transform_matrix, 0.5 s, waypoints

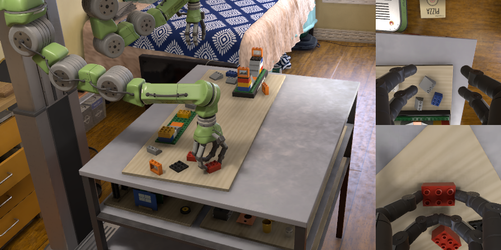R 668 -125 34, 0 0 -100, -54 -84 0, 40, tips 18 -27 146, 18 29 146, -18 5 139, -18 -5 139. L 293 615 180, 0 0 -100, -4 100 0, 64, tips 19 40 146, 18 -40 146, -18 -41 147, -18 41 147. Base. Camera 1242 -1357 923, -41 78 -48, 90 43 -7
right matrix: 0.844 -0.537 0.001 0.668 -0.537 -0.844 0.001 -0.125 0.000 -0.001 -1.000 0.034; gripper: 0.040; thumb: 0.018 -0.027 0.146; index: 0.018 0.029 0.146; middle: -0.018 0.005 0.139; ring: -0.018 -0.005 0.139
left matrix: -0.999 -0.039 -0.001 0.293 -0.039 0.999 0.000 0.615 0.001 0.000 -1.000 0.180; gripper: 0.064; thumb: 0.019 0.040 0.146; index: 0.018 -0.040 0.146; middle: -0.018 -0.041 0.147; ring: -0.018 0.041 0.147
base: 0.000 0.000 0.000

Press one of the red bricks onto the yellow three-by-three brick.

right matrix: 0.734 -0.680 0.002 0.625 -0.680 -0.734 0.000 -0.101 0.002 -0.001 -1.000 0.069; gripper: 0.026; thumb: 0.018 0.010 0.128; index: 0.018 -0.023 0.116; middle: -0.018 -0.020 0.123; ring: -0.018 0.020 0.123
left matrix: -0.999 -0.039 -0.001 0.293 -0.039 0.999 0.000 0.614 0.001 0.000 -1.000 0.180; thumb: 0.019 0.041 0.146; ring: -0.018 0.041 0.146
